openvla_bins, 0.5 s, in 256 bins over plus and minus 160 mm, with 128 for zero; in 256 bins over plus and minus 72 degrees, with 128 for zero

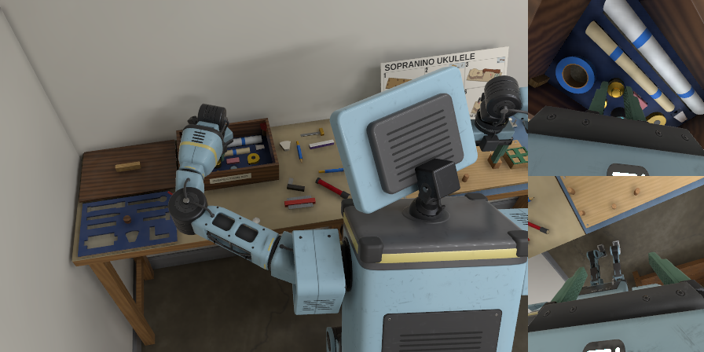R 528 -44 1175, 3 62 79, 100 -4 0, 110. L -155 -52 1504, -3 57 82, 77 -51 38, 29. Base. Camera 1183, -3 -62 -79

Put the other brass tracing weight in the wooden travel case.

128 128 128 128 128 128 255 128 131 134 128 128 128 57 128 128 128
